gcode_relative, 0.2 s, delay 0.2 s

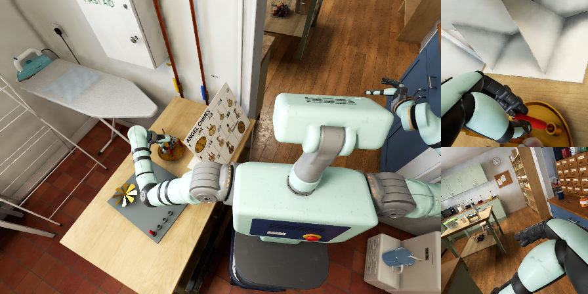R 436 -323 1301, 71 60 -37, 65 -76 3, 81, tips 13 -10 103, 18 89 104, 3 90 105. L 331 527 966, 1 1 -100, -62 79 0, 7, tips 13 -27 104, 20 -45 105, 6 -48 105. Base. Camera -234 143 1871, 54 11 -83, 11 -99 -6

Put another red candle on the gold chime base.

T2 G91 G1 X0.2 Y-0.8 Z-4.2 A0.2 B-0.3 C0.0 S0.0
